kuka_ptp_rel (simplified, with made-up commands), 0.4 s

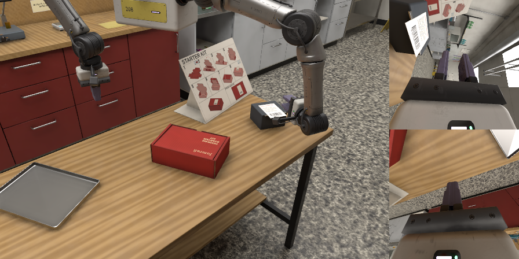R joints 113 -4 -139 106 106 -38 36, 422 15 256, 1 -1 -100, 82 -57 2, 0. L joints 40 79 -127 69 -41 102 84, -9 579 165, -73 -69 0, 0 1 100, 24. Torso joints 501. Base. Camera 1150 762 740, -75 -38 -53, -45 89 0

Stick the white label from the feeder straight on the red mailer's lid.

R: PTP_REL {A1 -0.02, A2 -0.01, A3 -0.06, A4 0.03, A5 -0.04, A6 0.05, A7 0.04}
R: GRIP(0.5)
L: PTP_REL {A1 -1.54, A2 -1.99, A3 -0.12, A4 -2.12, A5 1.24, A6 -0.47, A7 -1.13}
